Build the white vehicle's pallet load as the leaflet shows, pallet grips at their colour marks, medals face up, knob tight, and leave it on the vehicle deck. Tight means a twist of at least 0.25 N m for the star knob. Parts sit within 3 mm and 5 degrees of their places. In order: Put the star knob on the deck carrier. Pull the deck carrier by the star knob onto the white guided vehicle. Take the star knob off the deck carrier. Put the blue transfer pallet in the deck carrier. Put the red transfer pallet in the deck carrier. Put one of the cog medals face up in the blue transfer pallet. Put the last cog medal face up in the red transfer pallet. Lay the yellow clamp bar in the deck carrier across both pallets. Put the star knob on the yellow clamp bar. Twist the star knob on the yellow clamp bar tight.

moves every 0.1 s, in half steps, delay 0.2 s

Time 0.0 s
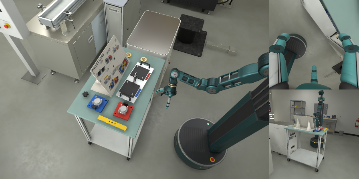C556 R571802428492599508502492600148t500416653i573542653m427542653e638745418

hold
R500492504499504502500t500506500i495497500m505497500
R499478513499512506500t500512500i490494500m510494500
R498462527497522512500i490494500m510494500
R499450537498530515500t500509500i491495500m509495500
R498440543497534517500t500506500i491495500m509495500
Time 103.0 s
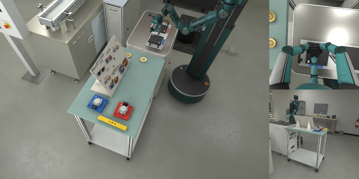C556 R549783608466594506568520570035t500476652i522513651m477513652e630776603

Ri491491496m510490495 B528498457
Ri491491495m510490495 B519499471
R503498499i491491495m510490495 B510499485
R502498497i491491496m510490496
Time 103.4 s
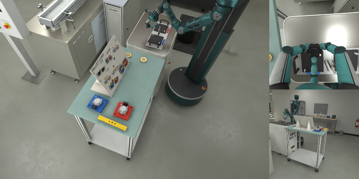C556 R542783621467594511578520560035t500476652i522513652m477513652e621776604

Rt500511496i491491496m509490495
Ri491491496m509490495
R500500500500498500500i491491496m510490495
Ri491491495m509490495
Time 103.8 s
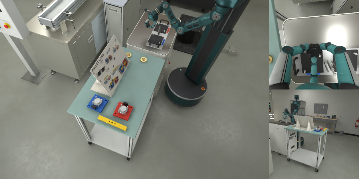C556 R541783622467594511578521559035t500476652i522513652m477513652e619776604

Ri491491495m509490495
Ri491491495m509490495
Ri491491495m509490495
Ri492491495m509490495
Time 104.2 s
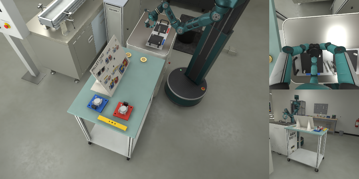C556 R541783622467594511578520559034t500476652i522513652m477513652e619776604

Ri492491496m509490496
R497504501i492491496m509490496 B500500500
R492522502497502493500i492491496m509490495
R485546505494506487500i492491496m509489495
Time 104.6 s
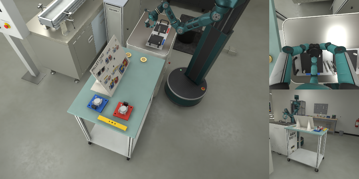C556 R541783622467594511578520559035t500476652i522513651m477513652e619776604

R476566509490510478500i492491496m509489495
R471576510489510472500i492491496m509490495
R472568509489508468500i492491496m509489495
R481552505490506471500i492491496m509489495
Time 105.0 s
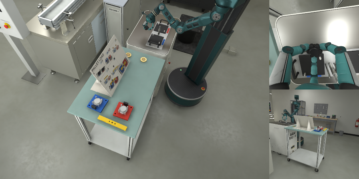C556 R539792623476597508582516555035t500476652i522513651m477513652e617774604

R488538505493506477500i492491496m509489495
R495532501495504485500i492491496m509489495
R497524501i492491496m509489495
R500516500i492491496m509489495
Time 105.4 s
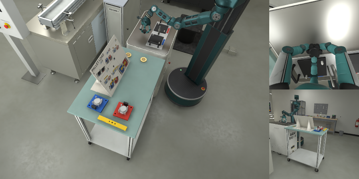C556 R535805624498600501587501550035t500476652i522513651m477513652e610765606

R500508500500500500500i492491496m509489495
Ri492491496m509489495
Ri492491496m509489495
Ri492491496m509489495
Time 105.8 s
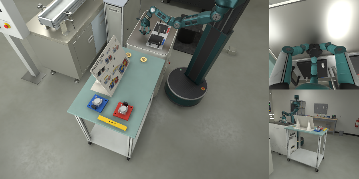C556 R535807624500600500587500550035t500476652i522513651m477513652e609763607

Ri492491496m509489495
Ri492491496m509489495
Ri492491496m509489495
Ri492491496m509489495
R500500500i492491496m509489495
R500504500i492491496m509489495
R501506498i492491496m509489495
R501510498i493491496m509489495
R501510498i493491496m509489495
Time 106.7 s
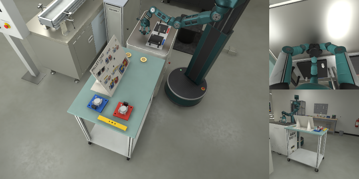C556 R535808624500600500587500550035t500476652i522513651m477513652e609763607

R500510500i493491496m509489495
R500508500502500501500i493491496m508489495
R500508500i493491496m508489495
R500510500t500511495i493491496m508489495
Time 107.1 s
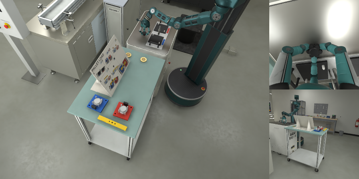C556 R535810624500600500587500550035t500476652i522513651m477513652e609764606

R500510500i493491496m508489495
R500508500i493491496m508489495
Rt500510496i493491497m508489496
R500498500i493491496m508489496
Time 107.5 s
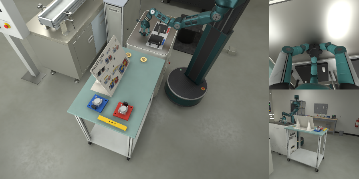C556 R535812624500600500587500550034t500476652i523513651m477513652e610764606

Ri493491496m508489496
R500500500i493491496m508489496
Rt500511496i493491497m508489496
Ri493491497m508489496
Ri493491497m508489496
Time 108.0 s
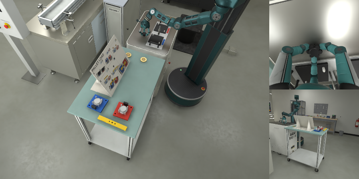C556 R535812624500600500587500550035t500476652i523513651m477513652e610764606

Rt500506498i496494498m505493498
Rt500501500i499499500m501499500
Rt500499500i501500500m499500500
Rt500499500i501501500m499501500
Rt500498499i502501499m498501499
Rt500498500i502501500m498501500
Rt500491500i507504500m493504500
hold
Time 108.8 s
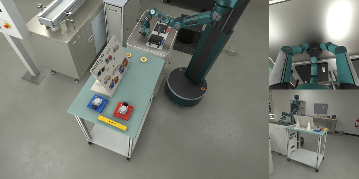C556 R535812624500600500587500550039t500474652i524514652m475514652e610764606

Rt500493500
hold
hold
hold
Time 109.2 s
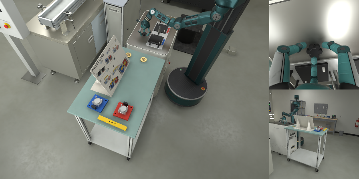C556 R535812624500600500587500550054t500465652i530518652m469518652e610764606

R500476500
R499454497
R494440490500502507500
R492444479502504515500t500496500i503502500m497502500
R488452462505506524500t500490500i508505500m492504500
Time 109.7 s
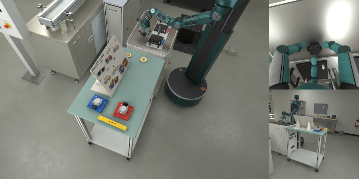C556 R535808624499600501587500550056t500464652i531518652m468518652e609764606

R483458446505506531500t500485500i513507500m488507500
R476456430502510532500
R470450417500512531500
R467446415497512524500
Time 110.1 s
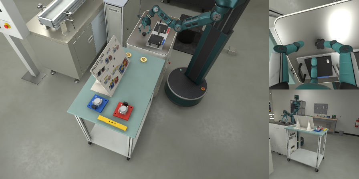C556 R532797618484599504588512547071t500455652i538522652m462522652e612770602

R468450421496510519500
R476460439496508511500
R484474456498506508500
R492486479
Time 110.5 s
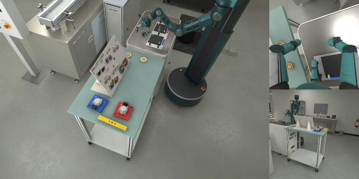C556 R525787601467594505587528539085t500449652i544525652m456525652e613773592

R498494492499500502500
hold
hold
hold
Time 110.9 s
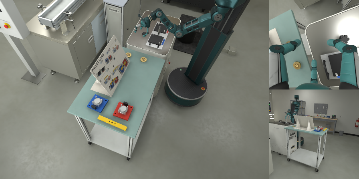C556 R522783595464593505587532537085t500449652i544525652m456525652e611773589

hold
B500500502
B500500509
B500500519
B500500531
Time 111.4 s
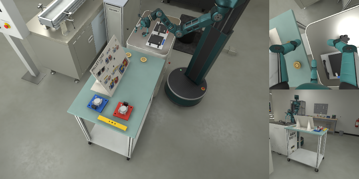C556 R522783595464593504587532537085t500449652i544525652m456525652e611773589

R499500497 B500500541
R500500496 B500500550
B500500558
B500500566
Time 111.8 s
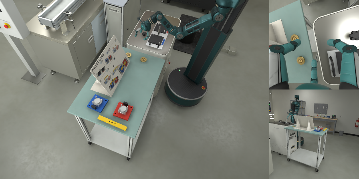C556 R522783579464593501583532545085t500449652i544525652m456525652e612773583

R501500498 B500500572
B500500578
B500500582
B500500585
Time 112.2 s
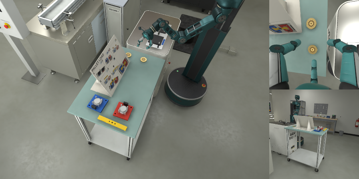C556 R528783548464593494573532560085t500449652i544525652m456525652e614773569

B500500586
B500500586
B500500585
B500500583
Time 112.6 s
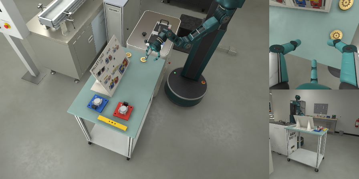C556 R542783510467593486557532576085t500449652i544525652m456525652e621773552

B500500578
B501500573
B501500567
B500500560
